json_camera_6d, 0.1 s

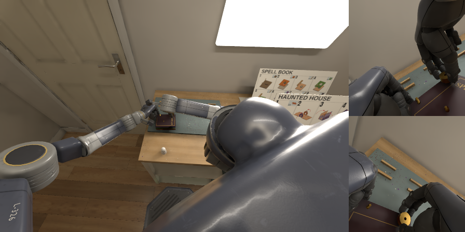R -18 -12 719, 0 62 79, 18 -77 61, 14, tips 11 33 123, 25 61 125, 6 63 125, -9 40 59, -23 41 53. L -104 -15 741, 36 28 89, -23 95 -20, 0, tips 21 -44 80, 18 -48 125, 6 -44 75, -10 -40 66, -22 -39 60. Base. Head -41 52. Camera 628, 0 -62 -79
{"right": {"position": [-0.018, -0.012, 0.719], "rotation": [-0.983, -0.146, 0.112, 0.183, -0.773, 0.608], "gripper": 0.014, "thumb": [0.011, 0.033, 0.123], "index": [0.025, 0.061, 0.125], "middle": [0.006, 0.063, 0.125], "ring": [-0.009, 0.040, 0.059], "little": [-0.023, 0.041, 0.053]}, "left": {"position": [-0.104, -0.015, 0.741], "rotation": [0.903, 0.134, -0.407, -0.233, 0.951, -0.204], "gripper": 0.000, "thumb": [0.021, -0.044, 0.080], "index": [0.018, -0.048, 0.125], "middle": [0.006, -0.044, 0.075], "ring": [-0.010, -0.040, 0.066], "little": [-0.022, -0.039, 0.060]}, "base": [0.000, 0.000, 0.000], "head": [-0.720, 0.902]}

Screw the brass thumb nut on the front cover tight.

{"right": {"position": [-0.017, -0.011, 0.719], "rotation": [-0.982, -0.147, 0.116, 0.187, -0.770, 0.609], "gripper": 0.013, "thumb": [0.015, 0.031, 0.123], "index": [0.023, 0.065, 0.125], "middle": [0.006, 0.065, 0.125], "ring": [-0.010, 0.040, 0.062], "little": [-0.022, 0.040, 0.056]}, "left": {"position": [-0.104, -0.015, 0.740], "rotation": [0.903, 0.134, -0.408, -0.233, 0.951, -0.204], "gripper": 0.000, "thumb": [0.021, -0.044, 0.080], "index": [0.017, -0.048, 0.124], "middle": [0.006, -0.043, 0.074], "ring": [-0.010, -0.040, 0.066], "little": [-0.022, -0.039, 0.061]}, "base": [0.000, 0.000, 0.000], "head": [-0.719, 0.902]}
